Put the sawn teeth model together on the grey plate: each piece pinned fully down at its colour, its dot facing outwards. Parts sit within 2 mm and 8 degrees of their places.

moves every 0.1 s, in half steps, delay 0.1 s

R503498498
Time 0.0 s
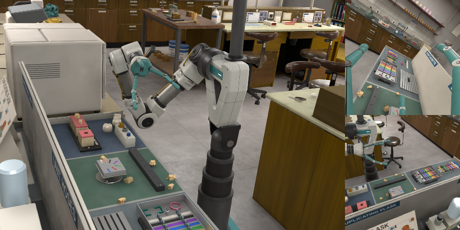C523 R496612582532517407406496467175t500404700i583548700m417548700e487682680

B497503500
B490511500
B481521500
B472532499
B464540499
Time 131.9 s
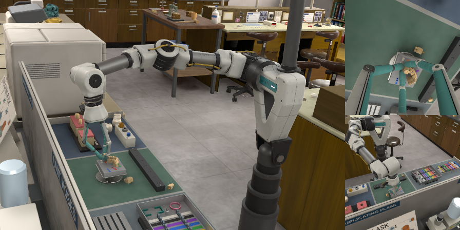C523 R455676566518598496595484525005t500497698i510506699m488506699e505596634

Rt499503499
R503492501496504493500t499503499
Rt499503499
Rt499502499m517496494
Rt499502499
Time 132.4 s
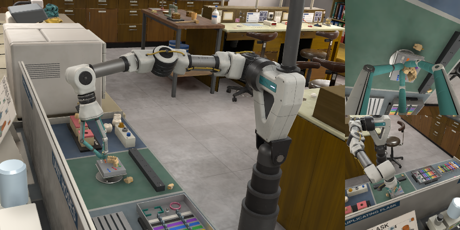C523 R455675566526596490595477522006t500497698i510506699m488506699e505601632

Rt499502499i485497495
Rt499503499
R506500499504502500500t499503499
R506502499509504499500t499502499
R508504498512504500500t499502499
R508504498510504501500t499502499
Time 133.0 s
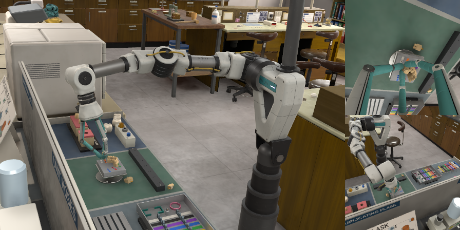C523 R455675566526596491595476521006t500497698i510506699m489506699e505602631

R507504500t499502500
R505506501t499502500
R505510501501500502500t499502500
R507512500t499502499
R505512501t499502499
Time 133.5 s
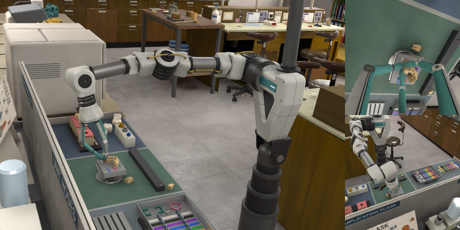C523 R455676566526597495595476518006t500497698i510506699m488506699e506603628

R505512501t499502499
Rt499502499
Rt499502499
Rt499502499
hold
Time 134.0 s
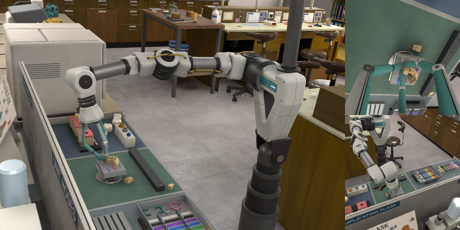C523 R455677566525597495595476518005t500497698i510505698m488506699e506603628

Rt499502500i486498496
Rt499502500
R505502501497500499500t499502500
R504498502495502496500t499502499
R504492502492502495500t499503499
R503488501491502493500t499503499
Rt499502499
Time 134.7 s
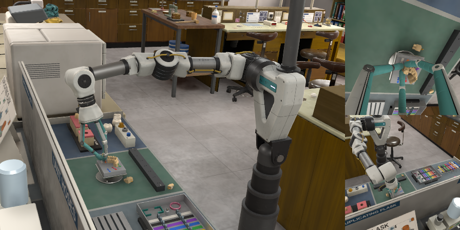C523 R455677566527596492595475518006t500497698i510506699m489506699e506604629

Rt499502499i485497495
Rt499502499
Rt499502500
Rt499502500
Rt499502499
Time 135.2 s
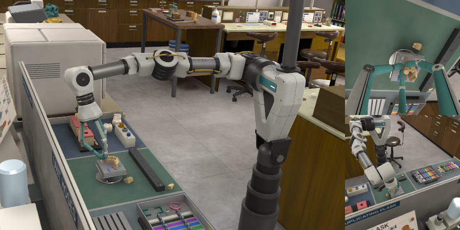C523 R455676566528595490595474519006t500497698i510506699m489506699e506604629

Rt499502499
Rt499502499
R508496502t499502499
Rt499502499
Rt499502499
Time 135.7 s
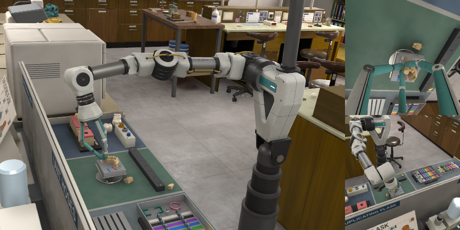C523 R455676566528595490595474519006t500497698i510506699m489506699e506604630

R505498501t499502500
Rt499502500
Rt499502500
Rt499502499
R507498500t499502499
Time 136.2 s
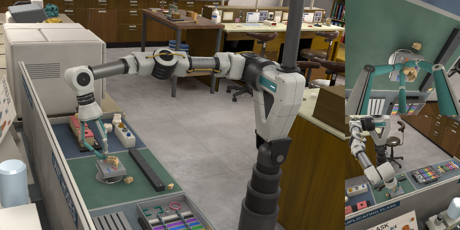C523 R455676566528595490595474519006t500497699i510506699m489506699e505604630

R507498500503498501500t499502499
R508500498505496501500t499502499
R511500496508494502500t499502499
R513502495508492502500t499502499
R512500497508494502500t499502499
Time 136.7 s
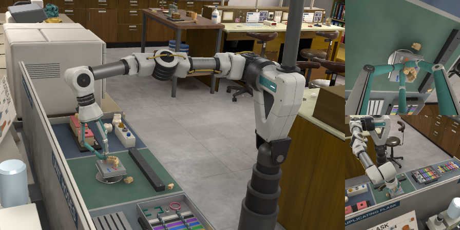C523 R456676566528596493594474520006t500497698i510506699m489506699e506604628

R509502499505494501500t499502499
R507502500t499502499
R507506500501498502500t499502500
R507510500t499502500
R507510500t499502499
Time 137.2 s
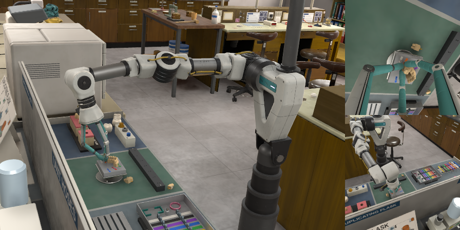C523 R456677566527596497594474522006t500497698i510506699m489506699e507605625

R507512500t499502499m517497494
R505512501t499502499
R505512501t499502499
R505510501501500502500t499502499
Rt499502499
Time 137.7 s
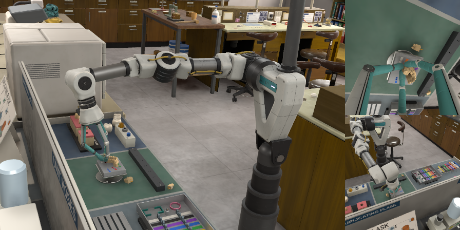C523 R456678566527596496594475522005t500497698i510505698m489506698e507605625

Rt499502500
Rt499502500
R505508501t499502500
R505512501t499502499
R507514500t499502499
Rt499502499
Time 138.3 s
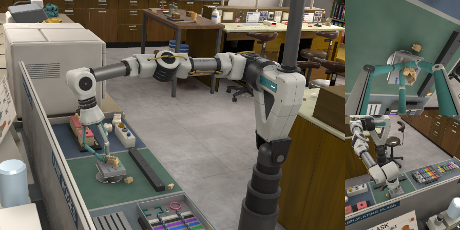C523 R456678566526596497594475522005t500497698i510505698m488506698e507605626

Rt499502500
R505508501t499502499
Rt499501500
Rt499501500
Rt499501500
R504502500496500498500t499501500
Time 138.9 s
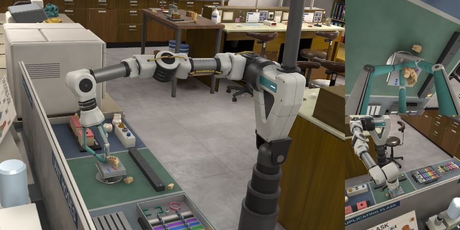C523 R456679566526596497594475522003t500498698i509505698m490505698e507605626

R503500501492500495500t499501500
R499498503485498490500t499501500
R498494504476496486500t499501499m517497494
R496492505472496484500t499501499
R499490505473496486500t499501499e510558471
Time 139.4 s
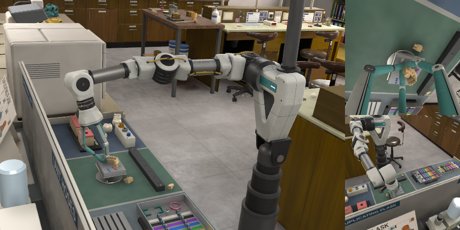C523 R456679566530595491593472525003t500499698i509506698m490505698e506608627

R502492503482498490500t499501500m516497495e519554458
R507494500490498494500t499501500e517538469
R510496501t499501500
Rt499501500m515498495
Rt499501500
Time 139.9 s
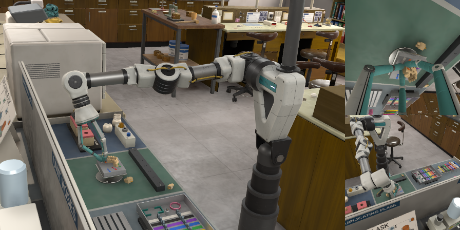C523 R455678565537591480590469530003t500498698i510506699m491505698e509616622

Rt499501500
R509496499t499501500
R511494496499496503500t499501500e493496511
R512496497501496502500t499501499m516498495e489488525
R512500505500496500500t499501499e489490528
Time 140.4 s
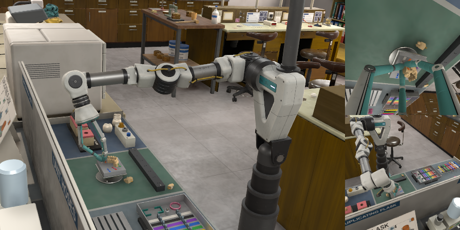C523 R455677565537591480590470531003t500498698i510506699m491505698e509616622

R511502507t499501499e492494521
R511502507499498498500t499501500i485496495m515498495e496502509
R512500505500496500500t499501500e499506503
R514502504500492500500t499501500
R515504502501490502500t499501500
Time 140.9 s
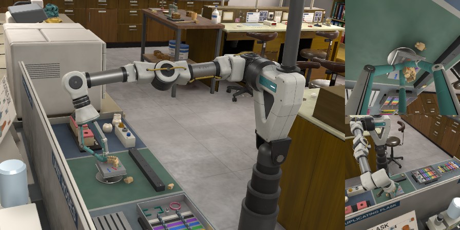C523 R456678566538590481589469533003t500498698i510505699m491505698e507614625

R515506505501490502500t499501500e506520490
Rt499501499e503516494
R512502505t499501499m515499495
Rt499501499
Rt499501500
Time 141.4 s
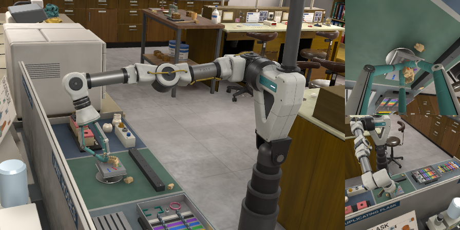C523 R457679566539591483588470537003t500498698i509505698m490504698e508615624

Rt499501500
Rt499501500
Rt499501499
Rt499501499
Rt500503498i486498495m514500496
Rt500503499e501510495
hold
R510498501t500507498i492493497m508493497e498500504
R510494501m508493497e497496506
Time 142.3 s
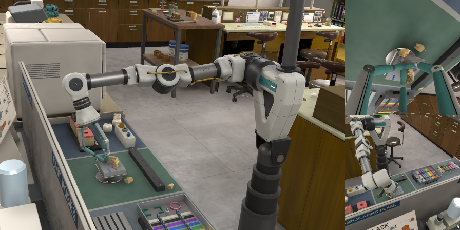C523 R457679566539591483588470538000t500498697i505506697m494506697e508616623

R510490501t500499502i501498502m499499502e495494508
R507482500i500499502m500499502e499496503
R507474500i499498501m501499501e499494503
R508468502i496497500m504497500e501502497
R509472504i495497500m505497500e503506494
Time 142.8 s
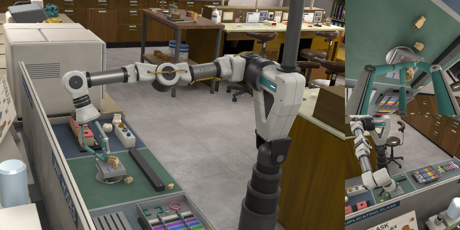C523 R457677566539591484588470537001t500497700i508504700m492504700e508615623

R511482503e500508496
Rt500504499i495497498m505497498
Rt500506498i493496497m507496497
hold
Ri493496497
R506498506t500505498i494497497m506497497e491484517
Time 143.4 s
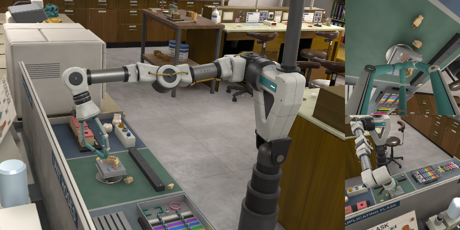C523 R457674566539591484588469538000t500496700i506503700m494503700e509616622

R503496512497496502500t500498499i499500498m500500498e482450543
R503486517487486505500t500490500i507504499m493504499e470418578
R504476523477472512500t500486500i510505500m490505500e468412607
R502474531466458520500e469432625
R499482542455446526500e476458640
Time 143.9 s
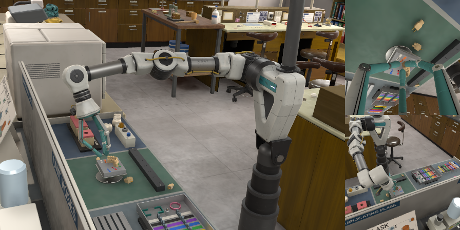C523 R456673569537591480585475547018t500485700i513507700m487508699e505605632

R493490551447436536500e480476651
R490494557443428541500
R487496561442426548500
R488498563444424551500
R488500563447426555500
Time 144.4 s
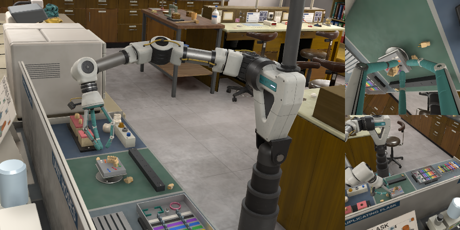C523 R453671578527589462555518581023t500482700i516509700m484509700e501598662

R487498561450428557500
R487502557455434557500
R488512551462442553500
R491528540469454546500
R494550529478466534500
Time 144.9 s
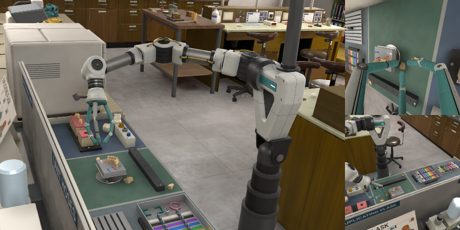C523 R449672589516582445501556583023t500482700i516509700m484509700e504604687

R499560517485478523500
R501556509
R502540503
R503522501
hold
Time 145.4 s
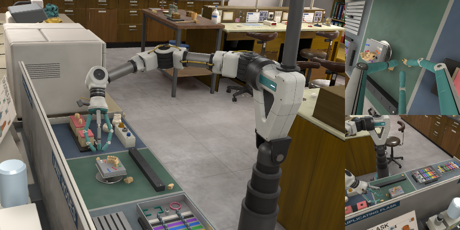C523 R448682592513579440483562577023t500482700i516509700m484509700e507612693

hold
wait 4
R501496497
hold
hold
hold
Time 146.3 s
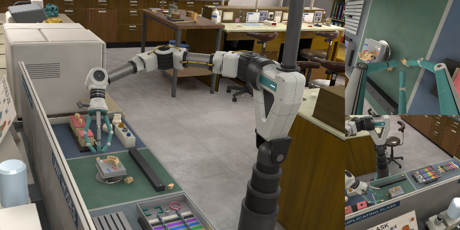C523 R448683591513579440484562577023t500482700i516509700m484509700e506613693

R502498499
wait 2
R501502497501498502500
R501506495e493502488
R501514490e494506485
R502520485500498500500e495512484
R504524484e498516485
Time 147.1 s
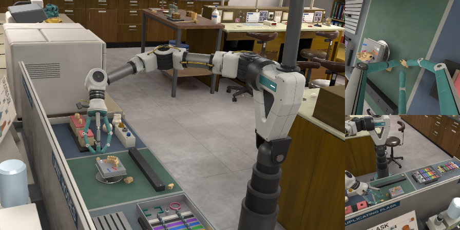C523 R447684591513579440482561577023t500482700i516509700m484509700e506613692

R506528483
R506522487
R506516490t500503500i497498500m503499500
R505508492t500505500i495497500m505497500
R504504495t500505500i495497500
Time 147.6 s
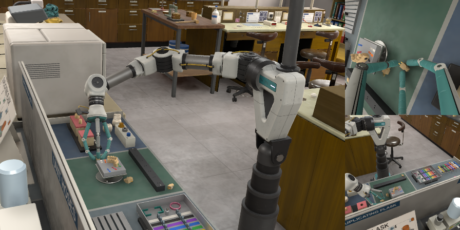C523 R448689588514579440482562577023t500482700i516509700m484509700e505615689

Rt500505500i495497500m505497500
R503500498t500505500i498500500m501500500
Rt500505500
Rt500505500i499501499
Rt500501500i496499499m503499499
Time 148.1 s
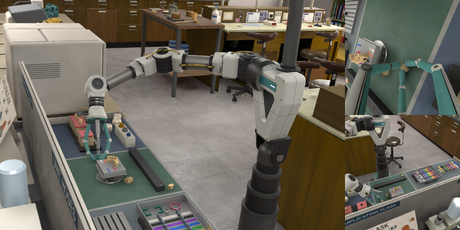C523 R448690588514579440482562577011t500491700i512506700m488506700e505616689

Rt500504498i491495497m509496497
Rt500506497i488493496m512494496
Rt500507497m512494496
R503494501t500507497i486495495m513495495
R504486500t500507497i485494494m514494494
R504470500501504497500t500508497i483494494m516493494
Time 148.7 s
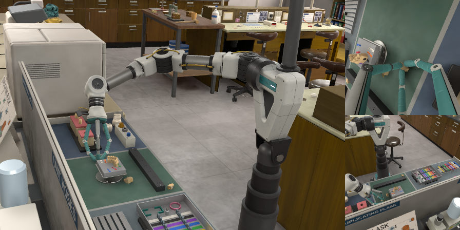C523 R448690588514579440482562577007t500494698i511504700m489505700e505616689

R507450500501508495500i483493493
R514444501504520484500
R523448503507534473500
R532464507511550456500
R540478509515566442500i483494494m515494494
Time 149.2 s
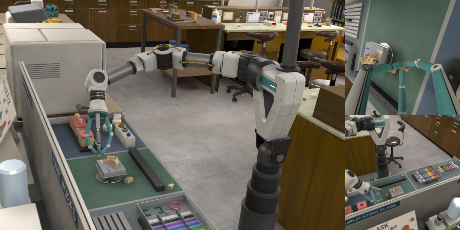C523 R450683588514579440494561579006t500494698i510504700m489505699e506611691

R547490509520578432500e509474520
R551494512522586427500e507470519
R554496512525590425500
R554498512526592422500
R554498512529592423500
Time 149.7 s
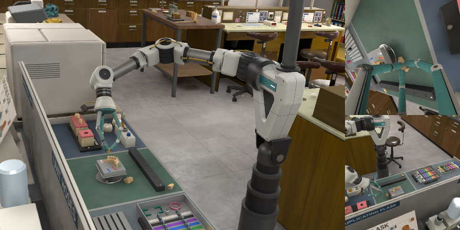C523 R458680590519579442557539572007t500494698i510504700m489505699e507605695

R554498512529592423500i483495493m516494494
R557498513531592423500
R557498513531592423500
R555498511534592424500e509482515
R553496511535592426500e508496518
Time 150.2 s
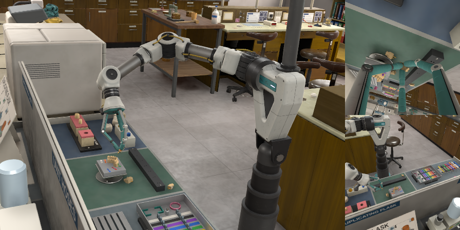C523 R469680593524579444596486522006t500494698i510504699m489505699e509600699

R553498511536590428500e508500518
R554498512536590428500e512504523
R550498510535584433500e508504518
R543498510533574441500e507508517
R535498507526558454500t500507498i482496494m516495494e506512515
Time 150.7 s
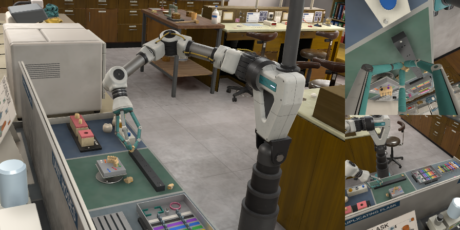C523 R479680596529579446572444458006t500494698i510504699m489505699e511598703

R525498506518540468500
R518500503511524479500
R510504501
R506506499503506494500
hold
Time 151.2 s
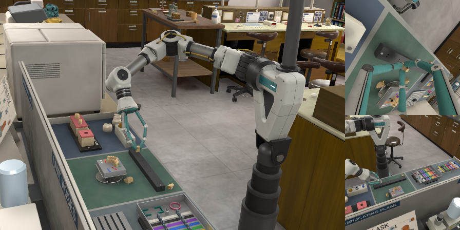C523 R484681597532579447543438434006t500495698i510505700m489505699e512599705

hold
hold
R502500499498502501500
R502500499494502501500
R503502501490504499500
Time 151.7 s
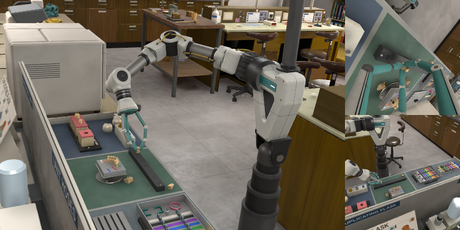C523 R484682597532578447541438433006t500495698i510505700m489505699e512599705

R504502502486506499500
R504502502486506496500t500506498m517495494
R503502501487506498500
R502500499
R503502498
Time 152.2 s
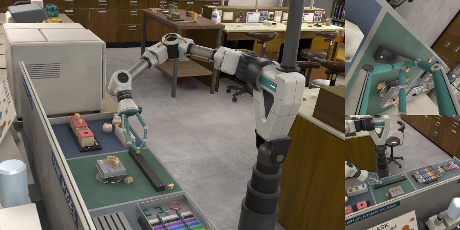C523 R484682597531573439538432437006t500495698i510505700m490506699e514603709

R503504498
R503506498
R502506499
R502506499
hold
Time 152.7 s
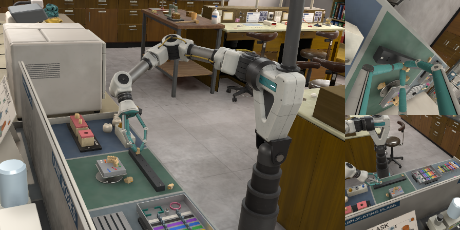C523 R484683597531572438537431438006t500495698i510506700m490506700e515604710

Rt500503499i481495493
hold
Rm517494493
hold
hold
R503500498
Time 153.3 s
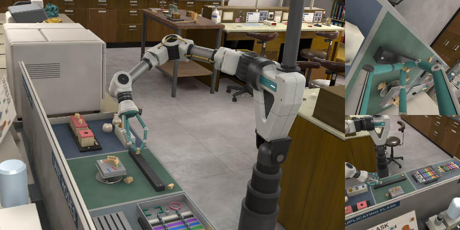C523 R484683597531572438537431438006t500496698i510507700m489507699e515605710

R503496498
R504494500502500499500m518494494
R503492501501500497500
R504494502498498497500
R504496502497498495500t500502499
R503500501m518494493
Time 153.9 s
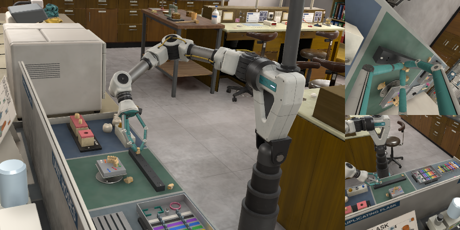C523 R485682597532572438537431438006t500496698i510506700m489507700e515605710

R503502501
R503504498t500501500
R503506498
R503506498m519495493
R502504499
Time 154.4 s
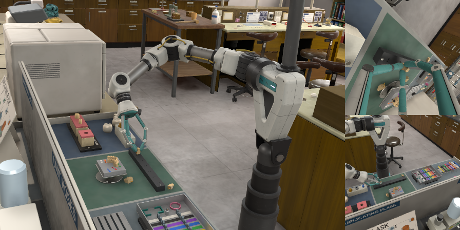C523 R485683597534571438536429439006t500496698i510505700m489506699e514606710

R502502499
hold
hold
hold
R503500498505500501500
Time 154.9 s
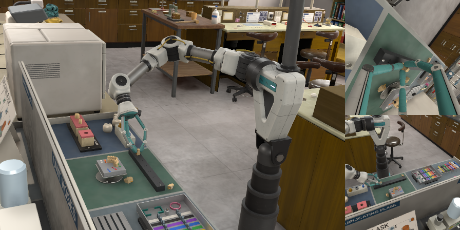C523 R485684597534571438536429439006t500496698i510505700m489506699e514606710

R502500496512500505500
R502502496517500506500
R501502497517500506500t500501500i486497495m514496495
R501500497517500506500i495499499m505499499
R501496497517500509500t500499500i501500500m499500500
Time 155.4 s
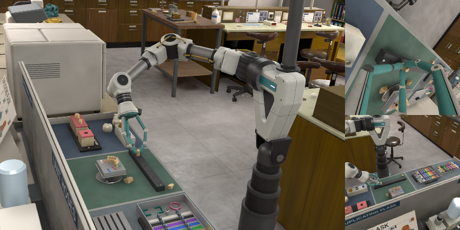C523 R484685597532576444537435433006t500496698i510506700m489506700e513603707

R506492494523500512500t500498500i501501500m499501500
R508490490531500517500t500497500i501501500m499501500e489462469
R510488489541500522500t500497500i501501500m498501500e484450454
R509488488549500527500t500492500i504503499m495503499e480442440
R509486488548500530500t500490501i505503500m495503500e482434427
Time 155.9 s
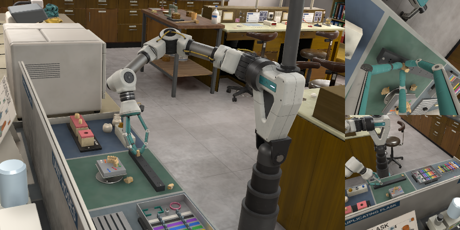C523 R485685598524588460543453423012t500492698i512507700m486508700e511596702

R506488487544500527500i503502500m497502500e485436428
R505490492534500522500t500495501i501501500m501500500e488454437
R503490494523500515500e493474460
R505484497515494510500e496490481
R505474497509486507500e497502490
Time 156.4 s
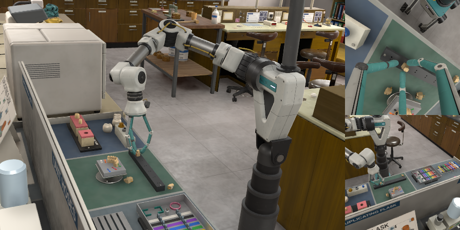C523 R484684597509598483548481414024t500482699i516509700m484510699e508585689

R506466494505470509500
R507464491503456510500
R506472487505436513500
R510482485509420515500
R510492482509410515500
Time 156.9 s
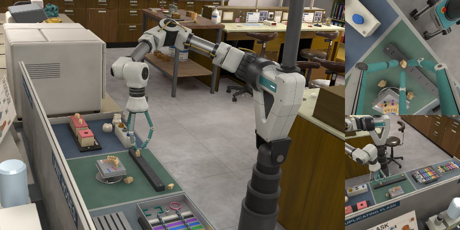C523 R485679596506599489570488430024t500482699i516509700m484509699e508583687

R511496484511408514500
R510498485512416512500e493494465
R509496488511428510500
R506498490509446507500
R506498494505462504500
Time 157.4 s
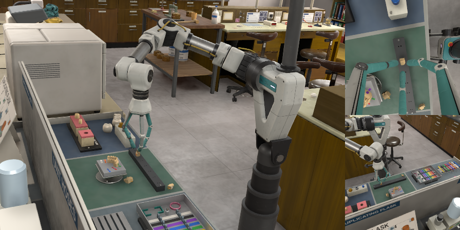C523 R486678594501600498598499479024t500482699i516509700m484510699e506582679

hold
R503498498
hold
hold
R502502499
R502510499500498500500
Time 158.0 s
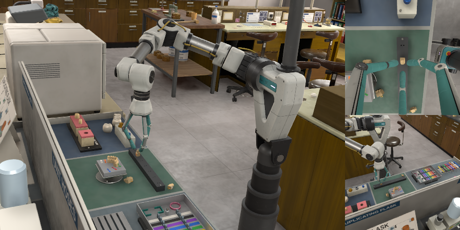C523 R486678594500600500600500492024t500482699i516509700m484510699e506582678

R502520499500496500500
R503530498500494500500
R503530498
R503524498500496500500
hold
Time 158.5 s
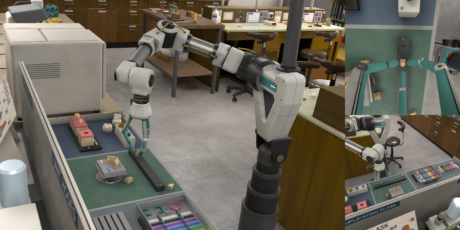C523 R486682594500600500600500494024t500482699i516509700m484510699e505584677

hold
hold
Rt500503500i497498500m502498500
R503500498t500505500i495497500m504497500
hold
Rt500505500i495497500m504498500
